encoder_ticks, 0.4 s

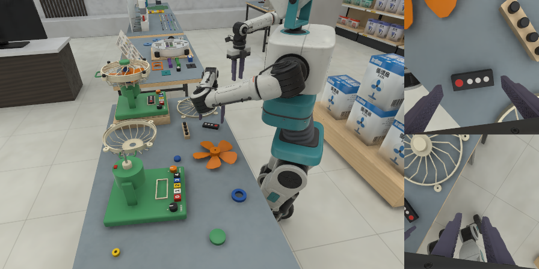R joints 116 68 -115 127 -83 84 -90, 352 -285 211, 0 0 -100, -55 -83 0, 38. L joints 66 2 -86 80 66 -89 172, 419 -53 52, 0 0 -100, 100 9 0, 112. Torso joints 388. Base. Camera 4 982 756, 34 -74 -59, -92 -40 -2
3366,2827,735,3498,1102,2999,1025,38,2794,2076,1075,2958,2795,1036,4003,112,388,0,0,2048

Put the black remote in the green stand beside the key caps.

3366,2826,735,3497,1101,2998,1025,38,2781,2078,1072,2952,2778,1049,4001,112,388,0,0,2048
